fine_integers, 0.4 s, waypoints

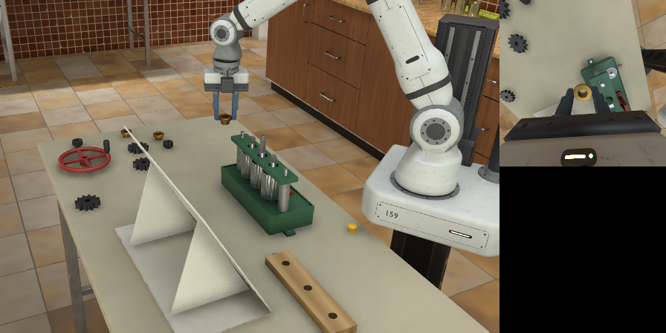R 140 -517 208, 0 -1 -100, -57 82 0, 35. Base. Camera 1325 170 776, -79 -40 -47, -47 88 4
14013,-51728,20764,9457,-29922,68,3492,0,0,0

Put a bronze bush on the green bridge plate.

15053,-42876,21248,9467,-29939,-39,10,12,-1,0
